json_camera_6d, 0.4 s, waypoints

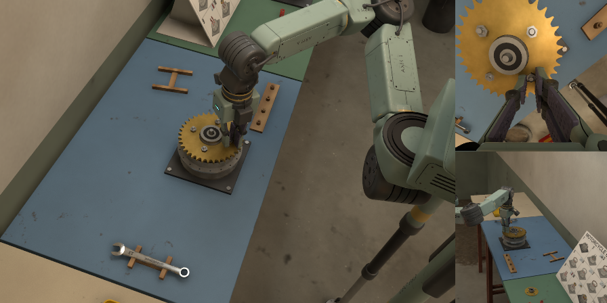R 7 -30 1037, -8 61 79, 90 -31 32, 12. Base. Camera 903, 8 -61 -79
{"arm": {"position": [0.007, -0.030, 1.037], "rotation": [-0.439, -0.733, 0.520, 0.895, -0.307, 0.324], "gripper": 0.012}, "base": [0.000, 0.000, 0.000]}

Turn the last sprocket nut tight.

{"arm": {"position": [0.010, -0.032, 1.037], "rotation": [-0.822, -0.488, 0.292, 0.563, -0.625, 0.540], "gripper": 0.019}, "base": [0.000, 0.000, 0.000]}
